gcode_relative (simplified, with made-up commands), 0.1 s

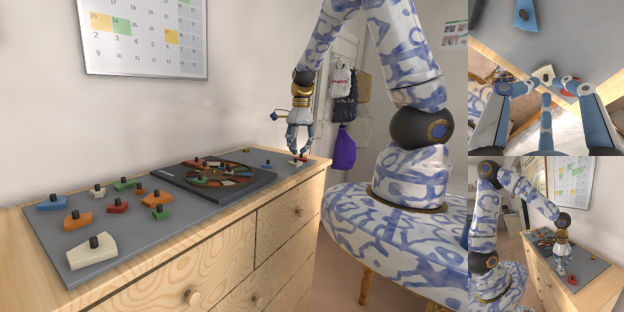R 396 -103 69, 0 0 -100, 18 -98 0, 24, tips 0 -20 146, 17 10 146, -17 10 147. Base. Camera 26 662 266, 63 -73 -27, -75 -66 2

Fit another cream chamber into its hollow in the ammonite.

G91 G1 X0.2 Y0.1 Z-6.9 A0.0 B0.0 C0.0 S24.4
